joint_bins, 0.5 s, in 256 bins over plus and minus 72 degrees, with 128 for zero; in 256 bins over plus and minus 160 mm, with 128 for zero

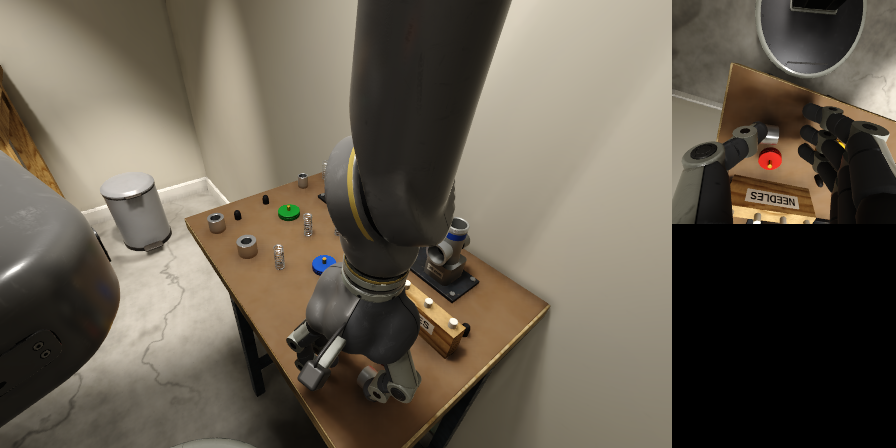R joints 46 40 9 140 -45 5 -86, 317 -175 53, 0 6 -100, 0 100 6, 42, tips 0 -34 176, 30 32 178, 0 32 178, -30 32 178. Torso joints 886. Camera 118 -279 458, 65 45 -61, 58 -81 3

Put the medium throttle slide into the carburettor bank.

132 127 132 128 127 132 126 71 128 128 128 128 128 128 128 128 128 128 128 128 128
